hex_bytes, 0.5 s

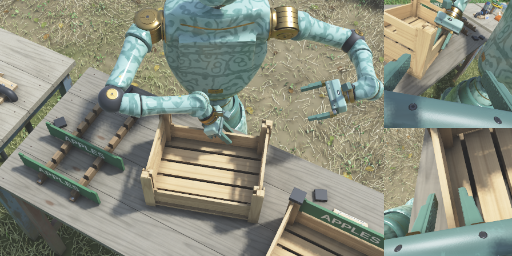R 112 1472 981, 56 82 -11, -19 0 -98, 34. L 383 1323 1018, -95 31 -6, -9 -11 99, 110. Base. Camera 1553, -1 82 57, 100 2 0

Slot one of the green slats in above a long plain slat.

8ED89F5027DA802838B19800800800800800800000800800800
